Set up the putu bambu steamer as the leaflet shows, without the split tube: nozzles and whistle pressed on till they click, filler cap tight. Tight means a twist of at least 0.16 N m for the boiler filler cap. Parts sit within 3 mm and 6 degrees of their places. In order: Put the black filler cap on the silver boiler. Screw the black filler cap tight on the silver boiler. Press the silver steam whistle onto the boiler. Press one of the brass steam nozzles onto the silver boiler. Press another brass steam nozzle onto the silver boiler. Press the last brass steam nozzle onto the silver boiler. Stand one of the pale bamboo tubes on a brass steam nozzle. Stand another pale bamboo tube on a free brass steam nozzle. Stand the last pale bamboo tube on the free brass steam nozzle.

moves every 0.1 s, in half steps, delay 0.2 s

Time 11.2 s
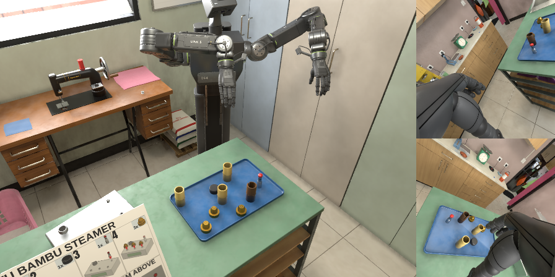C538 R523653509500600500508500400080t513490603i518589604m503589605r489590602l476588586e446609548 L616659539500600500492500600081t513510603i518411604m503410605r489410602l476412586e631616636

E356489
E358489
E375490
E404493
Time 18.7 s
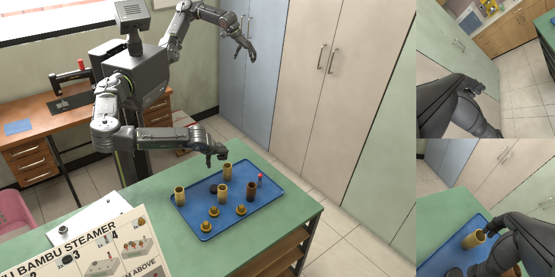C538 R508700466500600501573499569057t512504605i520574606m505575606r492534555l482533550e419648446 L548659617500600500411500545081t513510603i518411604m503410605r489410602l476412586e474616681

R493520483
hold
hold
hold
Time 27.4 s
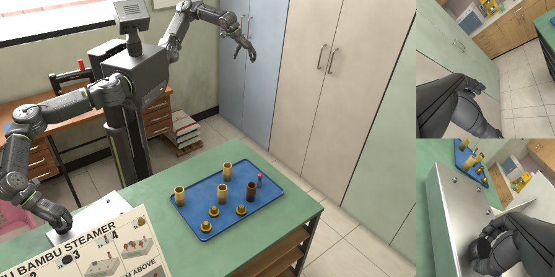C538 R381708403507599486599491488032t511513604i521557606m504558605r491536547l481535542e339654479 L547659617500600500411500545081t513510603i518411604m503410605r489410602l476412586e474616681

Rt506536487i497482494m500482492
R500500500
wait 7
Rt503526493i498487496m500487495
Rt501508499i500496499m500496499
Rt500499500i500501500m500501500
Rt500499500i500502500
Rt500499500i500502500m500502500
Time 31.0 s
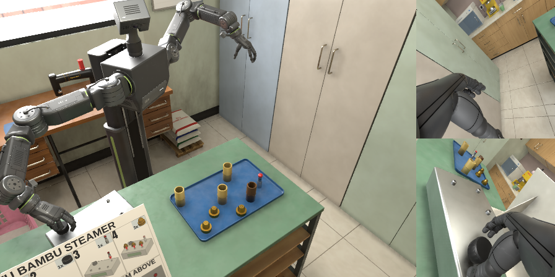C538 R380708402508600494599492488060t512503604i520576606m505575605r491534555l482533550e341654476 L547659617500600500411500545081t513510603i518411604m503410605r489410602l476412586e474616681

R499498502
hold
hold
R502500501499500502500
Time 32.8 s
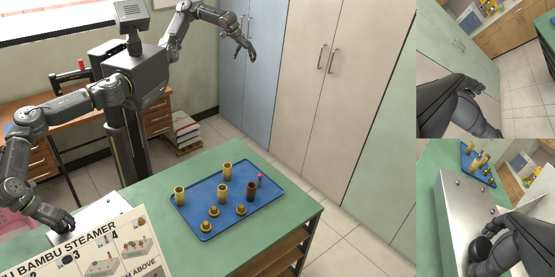C538 R380708402500600500600500494050t513509604i520572606m505571605r491534555l482533550e344652472 L547659617500600500411500545081t513510603i518411604m503410605r489410602l476412586e474616681

R500498500500448500500t499494500r500500501l500500501e550454453 Le500500500
R500500500500462500500e543454463
Rt500498500
hold
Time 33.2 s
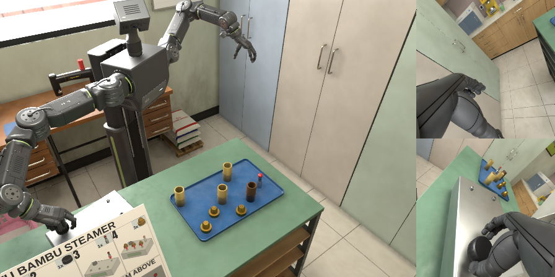C538 R380708402500600500597500522049t513509604i520571606m505570605r492534555l482533550e350650466 L547659617500600500411500545081t513510603i518411604m503410605r489410602l476412586e474616681

hold
hold
hold
R499498502500502500500t500505500i500496500m500496500
R499498502500504500500t500506500m500495500
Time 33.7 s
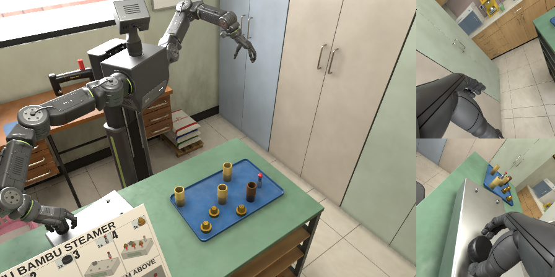C538 R380708402500600500596500528050t513507604i520571606m505571605r492534556l482533550e354646463 L547659617500600500411500545081t513510603i518411604m503410605r489410602l476412586e474616681

Ri500496500m500495500
R501498503500506500500t500505500i500495500m500495500
R501498503500508500500t500499500i500495500m500495500
R501498503500518500500t500499500i500494500m500495500
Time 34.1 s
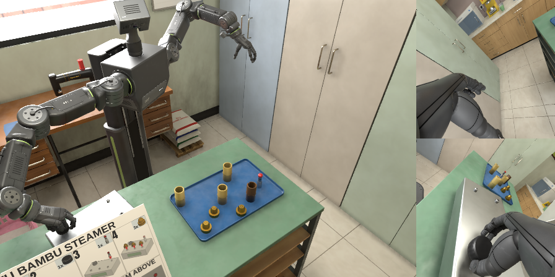C538 R380708402500600500596500526041t513512604i520567606m505566605r492534556l482533550e353646463 L548659617500600500411500545081t513510603i518411604m503410605r489410602l476412586e474616681

R499498502499550502500i500494500m500495500
R499498502499586502500i500494500m500495500
R498498504498612499500i500496500m500495500
R498498504498626499500t501513498i499493498m500495498r500500499l501500499
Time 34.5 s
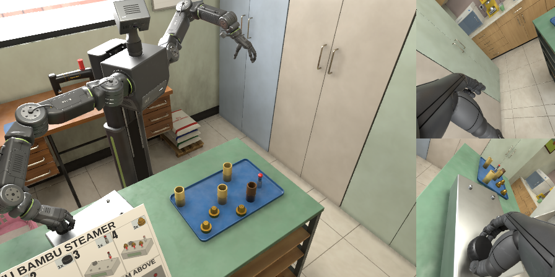C538 R381708402499600501599501511036t512511604i520560606m505560605r492534556l482533550e351645465 L548659616500600500411500545081t513510603i518411604m503410605r489410602l476412586e474616681

R496498503498630499500t502527494i498488496m499489495r500500497l501500498
R496498503498630499500t504536489i497483494m499484493
R496496503496622498500t504533489i498482494m499483493l500500498
R496496503496606498500t503533488i498480493m500480492r500500498l500500498
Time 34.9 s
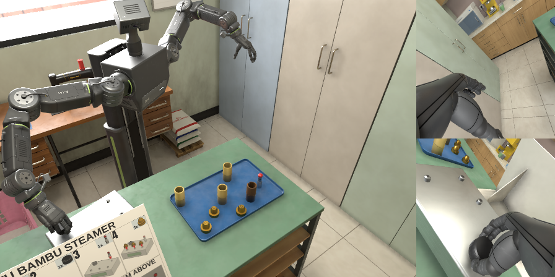C538 R381709402498600501584502446032t512515604i520558605m505560605r492534554l482533549e343636476 L547659617500600500411500545081t513510603i518411604m503410605r489410602l476412586e474616681

R498496504497572496500r500500498
Rt503532489r500500498l501500498
Rr500500498
R497496505500504500500
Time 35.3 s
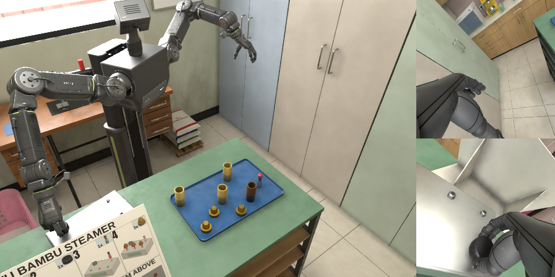C538 R381708402499600500543500410030t511516604i522558605m507560605r492534552l482533547e352616475 L548659616500600500411500545081t513510603i518411604m503410605r489410602l476412586e474616681

Ri496482494r500500498l500500498
Rt506533489r500500498
hold
R498498504
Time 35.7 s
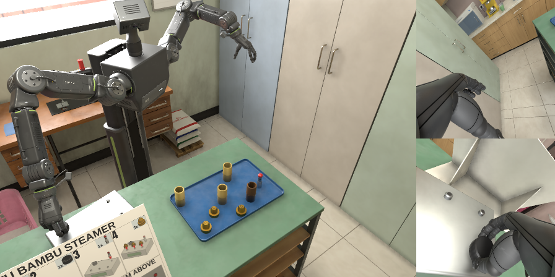C538 R381708402500600500540500408030t511516604i522557605m507561605r492534550l482533545e354614474 L548659616500600500411500545081t513510603i518411604m503410605r489410602l476412586e474616681

hold
Rt507533488i496481493r500501499l500501499
hold
Rt504521495i497488497m498487496
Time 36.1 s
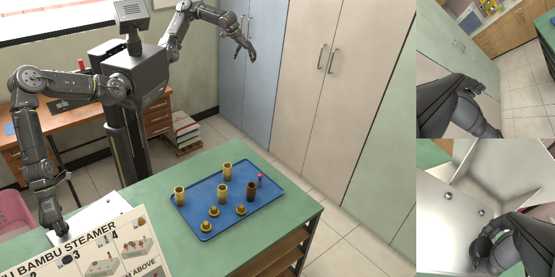C538 R381708402500600500540500408030t511516604i522558605m507560605r492533549l482533544e355614474 L548659616500600500411500545081t513510603i518411604m503410605r489410602l476412586e474616681

R498498504500498500500t500504500i500498500m500498500r500499501l500499501
R497498505500494500500t499499500i501501500m501501500r500499501l500499501
R497498505500488500500t499499500i501501500m501501500
R498498504500474500500t499498499i500501499m501502499
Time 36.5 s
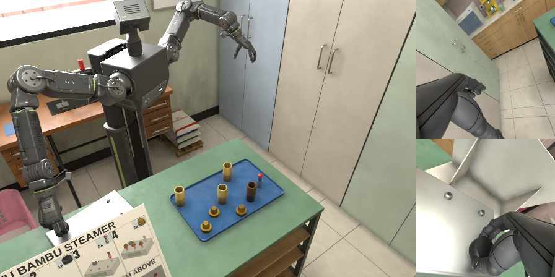C538 R381708402500600500541500409033t512515604i521559606m506561606r492534548l482534544e354614474 L548659616500600500411500545081t513510603i518411604m503410605r489410602l476412586e474616681

R499498502500444500500t499497500i500501500m500502500e431586526
R499498502500416500500t500494500i499508500m500506500r500500501l500500501
R499500502500392500500t501494500i499511500m499509500r500500502l500500503
R502500501500378500500t501496500i499509499m499506499r500501504e481622479
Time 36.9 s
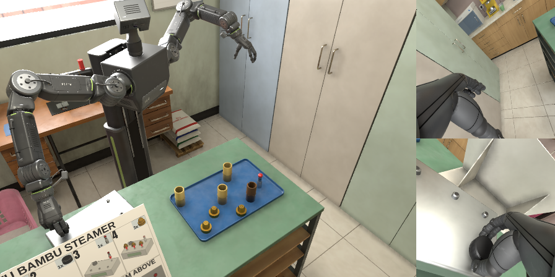C538 R380708402499600500557501418038t511512604i522562605m507564606r492533549l482533544e348620477 L548659617500600500411500545081t513510603i518411604m503410605r489410602l476412586e474616681

R502500501500372500500i499504499r500500503
R503498499501370498500i499500500m499500500l500500501
R503496499501378498500r500500502l500500501
R502496501501394498500r500500503l501500503e571524426
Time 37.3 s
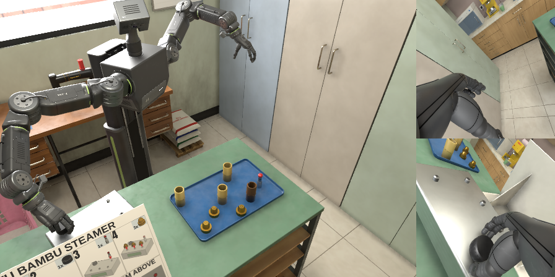C538 R380709402499600500592501462051t512507604i521571605m506571605r492534552l482533547e342640476 L547659617500600500411500545081t513510603i518411604m503410605r489410602l476412586e474616681

R502496501500428500500t500501500
hold
hold
hold
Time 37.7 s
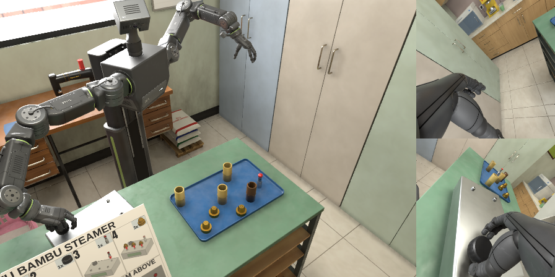C538 R380708402500600500597500525050t512508604i520570605m505571605r492533555l482533550e352646465 L548659616500600500411500545081t513510603i518411604m503410605r489410602l476412586e474616681

hold
R499500502
R499500502t500506500i500495500m500495500
R499500502500502500500
R499498502500504500500i500495500m500495500
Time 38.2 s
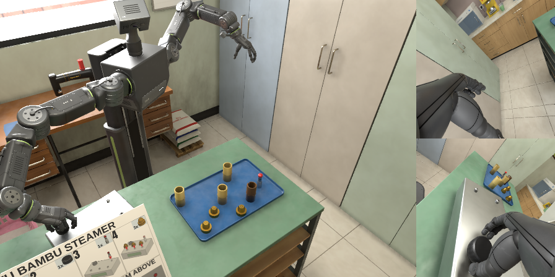C538 R380708402500600500596500528050t512508604i520570605m505571605r492533555l482533550e353646463 L547659617500600500411500545081t513510603i518411604m503410605r489410602l476412586e474616681

R499498502t500501500i500495500m500495500
R499498502500506500500t500499500i500495500m500495500
R499498502500510500500i500495500m500495500
R499498502500532500500i500495500m500495500
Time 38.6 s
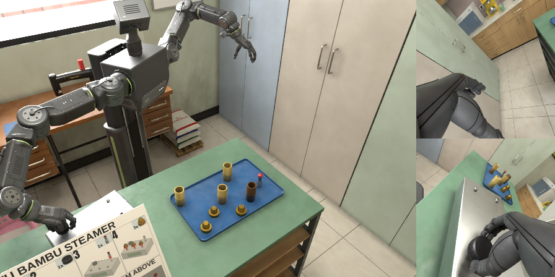C538 R380708402500600500597500526040t512512604i520565605m505565605r492533555l482533550e353646464 L547659617500600500411500545081t513510603i518411604m503410605r489410602l476412586e474616681

R499498502500568500500i500495500m500495500
R498498504500602500500i500500499m500494500
R498498504498622499500t501508499i499496499m500496498
R496498503498630499500t502522496i498490497m500490496r500500498l500500498
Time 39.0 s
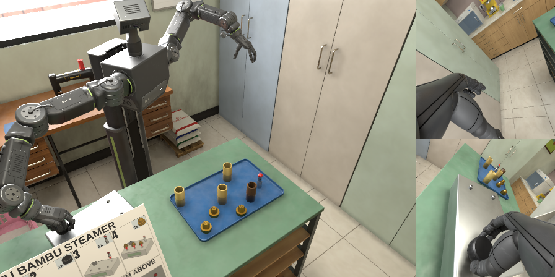C538 R381708402499600500599501511036t512511604i520560606m505560606r492533555l482533550e350645466 L548659617500600500411500545081t513510603i518411604m503410605r489410602l476412586e474616681

R496498503498630499500t503534491i498484496m499484493
R496496503499626497500t504534489i498482495m499482492r500500497
R496496503496616498500t503533489i498480494m499480492l500500498
R498496504496590498500r500500498
